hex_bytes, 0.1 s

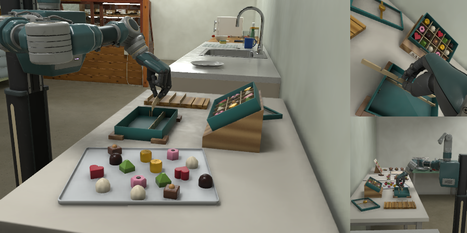R -47 255 1108, 0 100 1, 98 0 -19, 0, tips 15 38 124, 24 52 126, 6 54 125, -10 41 62, -21 39 57. Base. Camera 352, 1 29 96, 100 -3 0

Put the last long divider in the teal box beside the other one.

71E79382B800800800FE9800800800800800800800800800800800800800800800800800800
